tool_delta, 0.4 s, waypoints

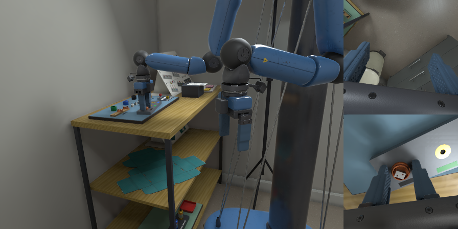R -140 294 1079, 0 100 0, 46 0 89, 36. L 155 261 587, 0 100 0, 24 0 -97, 94. Base. Camera 1200, -1 30 95, 100 5 0

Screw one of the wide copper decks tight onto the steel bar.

R500500499500500479487 B500500500
